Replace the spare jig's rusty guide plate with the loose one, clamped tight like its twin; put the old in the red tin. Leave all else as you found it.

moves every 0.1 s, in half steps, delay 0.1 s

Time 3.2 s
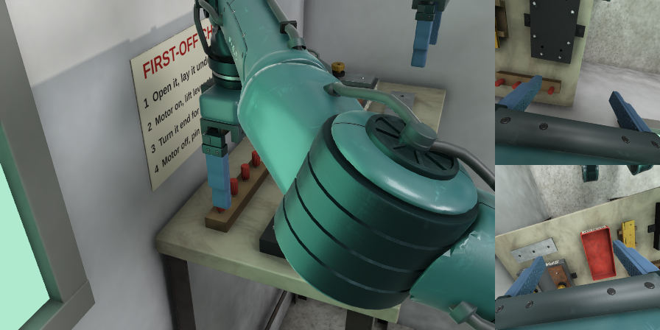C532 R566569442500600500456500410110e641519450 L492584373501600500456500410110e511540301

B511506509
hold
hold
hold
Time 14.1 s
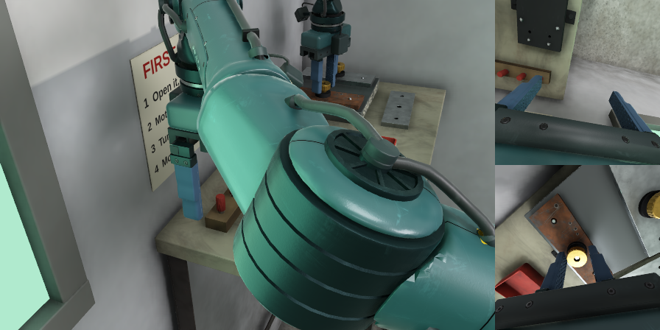C532 R538603492500600500584500554037e604536457 L489584371500600500457500410110e509540300

R500500500500612500500
R500500500502612499500e496496497
R500500500502610499500
R503502501500612500500e500500500
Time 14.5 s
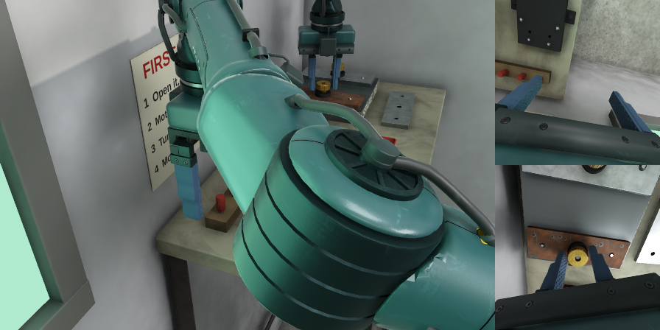C532 R538603492500600500597500476037e603534456 L489584371500600500457500410110e509540299

R500500500501612502500e501500502
R500500500500612500500e501502502
R500500500500612500500e501502502
R500500500500612500500
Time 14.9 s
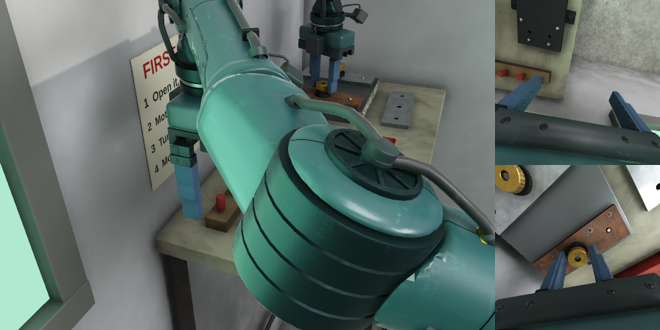C532 R538603492500600500550500414037e603534456 L489584371500600500457500410110e509540299

R500500500500604500500
R500498500501568502500
hold
R500500500500504500500
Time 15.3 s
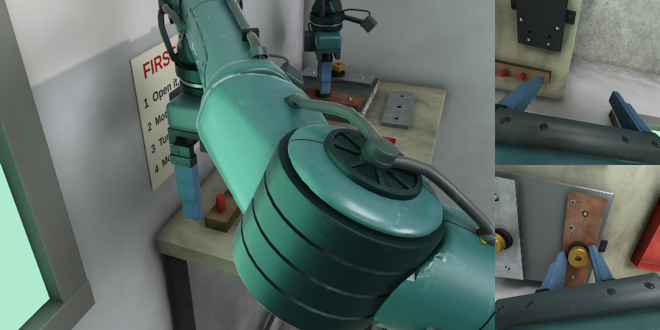C532 R538603492500600500493500400037e602532455 L489584371500600500457500410110e509540299

hold
hold
R500500500500500500463
hold
